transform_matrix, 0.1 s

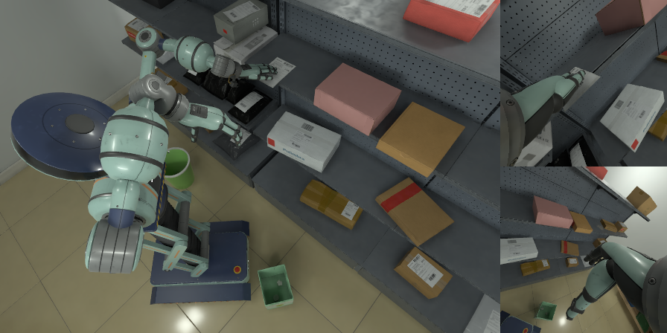R 384 -15 1481, 0 0 -100, 100 0 0, 96, tips 15 -12 123, 21 106 124, 4 106 125, -13 107 122. L 488 460 1190, 15 9 -98, -87 -47 -18, 28, tips 55 -104 75, 27 -141 98, 4 -153 103, -18 -143 100. Camera 527 -483 2091, -8 52 -85, 99 -3 -10
right matrix: 0.001 1.000 0.000 0.384 1.000 -0.001 -0.003 -0.015 -0.003 0.000 -1.000 1.481; gripper: 0.096; thumb: 0.015 -0.012 0.123; index: 0.021 0.106 0.124; middle: 0.004 0.106 0.125; ring: -0.013 0.107 0.122
left matrix: 0.476 -0.865 0.155 0.488 -0.879 -0.468 0.086 0.460 -0.002 -0.177 -0.984 1.190; gripper: 0.028; thumb: 0.055 -0.104 0.075; index: 0.027 -0.141 0.098; middle: 0.004 -0.153 0.103; ring: -0.018 -0.143 0.100

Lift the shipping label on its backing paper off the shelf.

right matrix: 0.000 1.000 0.001 0.384 1.000 0.000 -0.003 -0.014 -0.003 0.001 -1.000 1.481
left matrix: 0.475 -0.868 0.147 0.487 -0.880 -0.469 0.075 0.460 0.003 -0.165 -0.986 1.206; gripper: 0.024; index: 0.027 -0.142 0.098; middle: 0.004 -0.145 0.111; ring: -0.018 -0.143 0.101
